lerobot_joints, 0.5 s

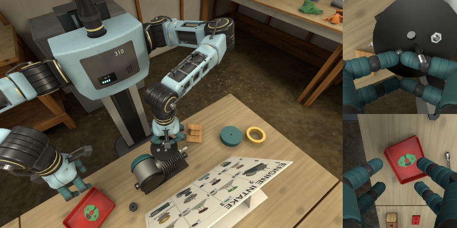R joints 119 67 -109 118 104 -92 49, 410 -266 217, 0 0 -100, 100 0 0, 41, tips 18 -29 131, 19 29 131, -19 28 131, -19 -29 131. L joints 104 24 -99 101 102 -85 137, 429 35 180, 0 0 -100, -47 -88 0, 1, tips 19 8 110, 19 -9 110, -19 -7 110, -19 7 110. Torso joints 654. Base. Camera 706 -87 723, -54 28 -79, 54 84 -7
{"right_j1.pos": 119.4, "right_j2.pos": 67.0, "right_j3.pos": -108.8, "right_j4.pos": 118.0, "right_j5.pos": 103.8, "right_j6.pos": -92.1, "right_j7.pos": 49.4, "right_grip.pos": 37, "right_thumb_x.pos": 18.3, "right_thumb_y.pos": -28.7, "right_thumb_z.pos": 131.2, "right_index_x.pos": 18.6, "right_index_y.pos": 28.9, "right_index_z.pos": 131.0, "right_middle_x.pos": -18.6, "right_middle_y.pos": 28.4, "right_middle_z.pos": 131.0, "right_ring_x.pos": -18.6, "right_ring_y.pos": -28.7, "right_ring_z.pos": 130.8, "left_j1.pos": 104.1, "left_j2.pos": 24.2, "left_j3.pos": -98.6, "left_j4.pos": 101.4, "left_j5.pos": 102.0, "left_j6.pos": -84.8, "left_j7.pos": 137.5, "left_grip.pos": 1, "left_thumb_x.pos": 18.6, "left_thumb_y.pos": 8.1, "left_thumb_z.pos": 109.9, "left_index_x.pos": 18.6, "left_index_y.pos": -8.7, "left_index_z.pos": 109.7, "left_middle_x.pos": -18.6, "left_middle_y.pos": -6.8, "left_middle_z.pos": 109.8, "left_ring_x.pos": -18.6, "left_ring_y.pos": 6.8, "left_ring_z.pos": 109.7, "t1.pos": 653.9, "forward.pos": 0.0, "left.pos": 0.0, "turn_left.pos": 0.0}

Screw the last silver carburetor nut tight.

{"right_j1.pos": 119.4, "right_j2.pos": 66.9, "right_j3.pos": -108.8, "right_j4.pos": 117.8, "right_j5.pos": 103.9, "right_j6.pos": -92.1, "right_j7.pos": 49.3, "right_grip.pos": 37, "right_thumb_x.pos": 18.3, "right_thumb_y.pos": -29.0, "right_thumb_z.pos": 131.2, "right_index_x.pos": 18.6, "right_index_y.pos": 28.7, "right_index_z.pos": 131.1, "right_middle_x.pos": -18.6, "right_middle_y.pos": 28.6, "right_middle_z.pos": 130.8, "right_ring_x.pos": -18.6, "right_ring_y.pos": -28.8, "right_ring_z.pos": 130.6, "left_j1.pos": 101.5, "left_j2.pos": 25.3, "left_j3.pos": -96.3, "left_j4.pos": 99.5, "left_j5.pos": 99.9, "left_j6.pos": -86.9, "left_j7.pos": 92.4, "left_grip.pos": 0, "left_thumb_x.pos": 18.6, "left_thumb_y.pos": 4.1, "left_thumb_z.pos": 106.8, "left_index_x.pos": 18.6, "left_index_y.pos": -1.0, "left_index_z.pos": 104.5, "left_middle_x.pos": -18.6, "left_middle_y.pos": -1.5, "left_middle_z.pos": 105.2, "left_ring_x.pos": -18.6, "left_ring_y.pos": 1.4, "left_ring_z.pos": 105.1, "t1.pos": 653.3, "forward.pos": 0.1, "left.pos": 0.0, "turn_left.pos": 0.0}
